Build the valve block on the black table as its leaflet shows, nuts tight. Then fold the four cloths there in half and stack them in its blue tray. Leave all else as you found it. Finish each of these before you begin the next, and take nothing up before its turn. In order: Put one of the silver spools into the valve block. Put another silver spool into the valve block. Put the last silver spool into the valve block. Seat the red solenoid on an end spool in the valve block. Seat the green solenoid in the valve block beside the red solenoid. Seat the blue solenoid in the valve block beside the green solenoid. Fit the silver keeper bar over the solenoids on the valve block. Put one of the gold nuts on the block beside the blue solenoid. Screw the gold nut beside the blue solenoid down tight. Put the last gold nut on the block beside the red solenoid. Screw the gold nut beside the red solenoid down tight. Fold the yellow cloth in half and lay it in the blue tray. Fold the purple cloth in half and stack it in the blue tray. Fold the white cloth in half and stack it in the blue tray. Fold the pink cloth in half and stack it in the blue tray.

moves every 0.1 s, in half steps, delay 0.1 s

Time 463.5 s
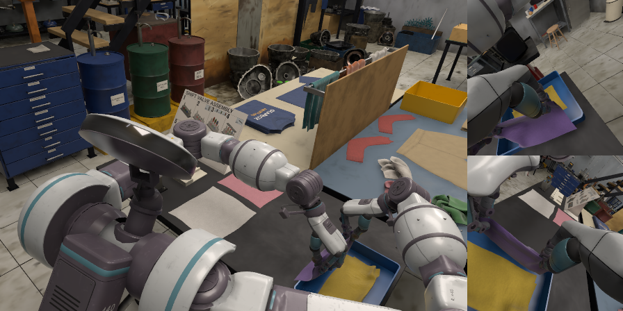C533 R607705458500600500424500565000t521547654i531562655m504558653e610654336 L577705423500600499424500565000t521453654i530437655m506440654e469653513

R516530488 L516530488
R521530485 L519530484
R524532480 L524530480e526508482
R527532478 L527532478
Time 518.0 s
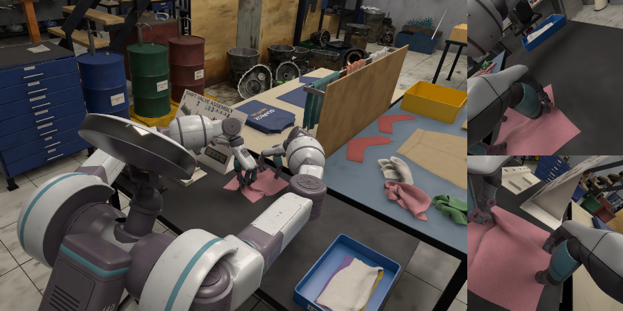C533 R553731583500600500426500567057t521519653i530597655m506596654e563667458 L522724549500600499426500567000t520454654i529436655m505440654e400675533

R502508501t501511498i500493499m500497499
Rt502523495i499485497m500493498
Rt503532490i499479494m500489497
hold
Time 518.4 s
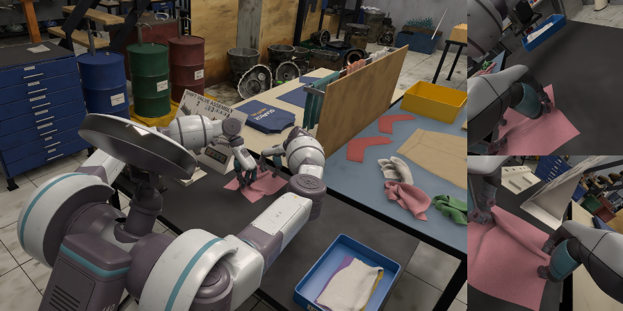C533 R553732583500600500426500567030t522535652i530584653m506587653e563667459 L522724549500600499426500567000t520454654i529436655m505440654e400675533

R500506500t501513497i500490498m500492499
Rt499500502i500497501m500497501
R500506500t499494503i500500501m500499501
Rt499494503i500500501m500499501
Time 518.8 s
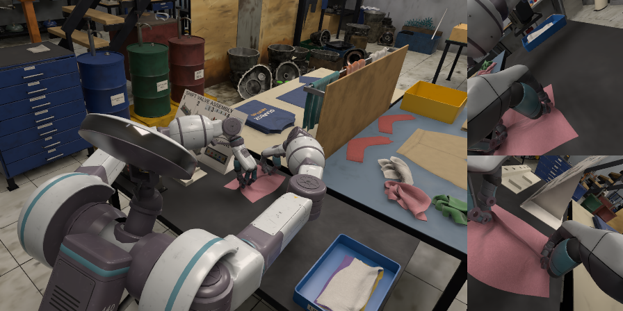C533 R553732583500600499426500567000t524553648i529572651m506575652e563667459 L522724549500600499426500567000t520454654i529436655m505440654e400675533

Rt499493503i500502502
Rt499494502i500503502m500501501
Rt499495502m500501502
Rt499495502
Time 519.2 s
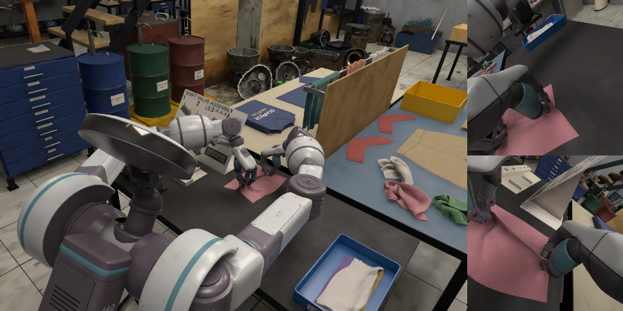C533 R553732583500600499426500567006t522546651i529571652m506574653e563667459 L522724549500600499426500567000t520454654i529436655m505440654e400675533

Ri501504501
R502510501t499496501
Ri500502501
Rt499495501m500501501
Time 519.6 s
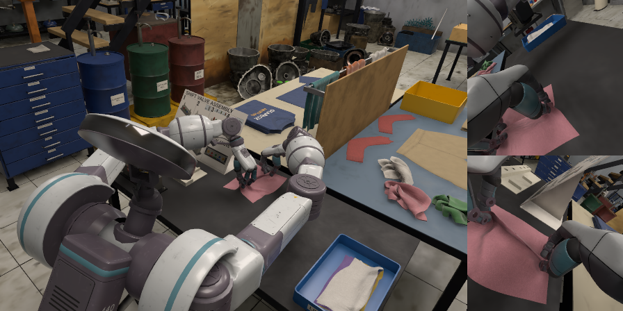C533 R553732583500600499426501567009t522545652i530574653m506574653e563667459 L522724549500600500426500567000t520454654i529436655m505440654e400675533

hold
Ri500502501
Rt500500501i500500501m500500501
Rt501510497i500494498m500497499
R502510501t502522492i500486495m500493497
R502508501t503529488i499481492m500490496
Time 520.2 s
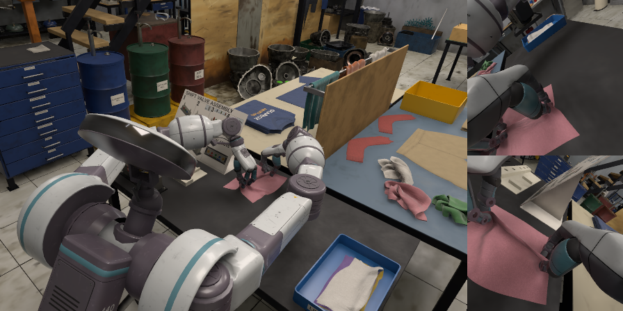C533 R553732583500600499426500567003t522547651i530570653m506572653e563667459 L522724549500600500426500567000t520454654i529436655m505440654e400675533

hold
hold
Ri500484494m501496499
R502506501t503522491i501483494
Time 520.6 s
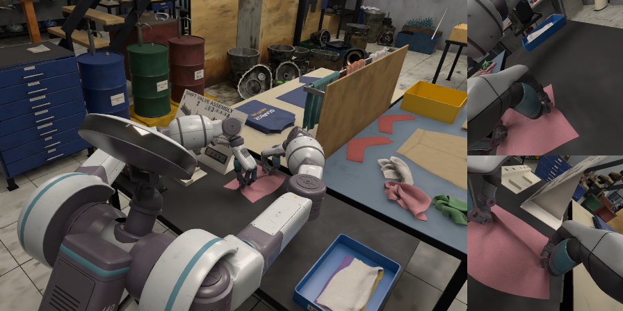C533 R553732583500600499426500567000t522552650i528569653m506565651e563667459 L522724549500600499426500567000t520454654i529436655m505440654e400675533

Rt503523490
Rt503524490i500482493m500495498
Ri499481493
Rm500494498
Rt503525489i500481492
Rt503526489i500480492m500494498
Rt503527488
hold
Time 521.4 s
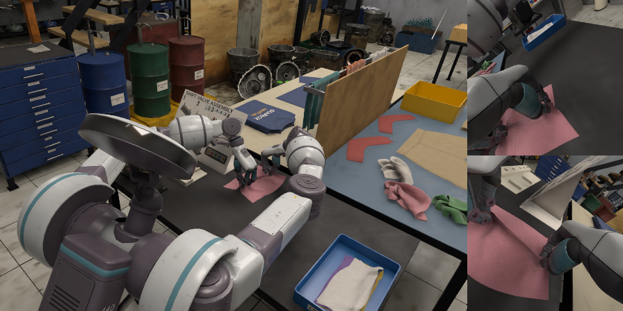C533 R553732583500600499426500567000t523552651i531568654m506564652e563667459 L522724549500600499426500567000t520454654i529436655m505440654e400675533

Rt502527488i496480491m501494497
R501504498m501493497
R502500501 L499500502
R502490501 L499498502
